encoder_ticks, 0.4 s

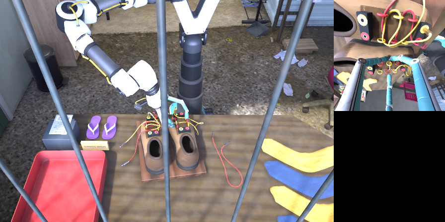R joints 96 62 -116 102 -74 53 52, 488 -182 905, 5 38 -93, -93 34 9, 39, tips 0 -8 200, 8 5 200, -52 30 200. Torso joints 396. Base. Camera 1298 -304 1835, -69 8 -72, 14 99 -2
3145,2751,725,3211,1207,2652,2643,39,0,-8,200,8,5,200,-52,30,200,396,0,0,2048

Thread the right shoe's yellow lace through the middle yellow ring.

3145,2750,725,3210,1207,2652,2643,48,0,-15,200,14,8,200,-53,30,199,396,0,0,2048
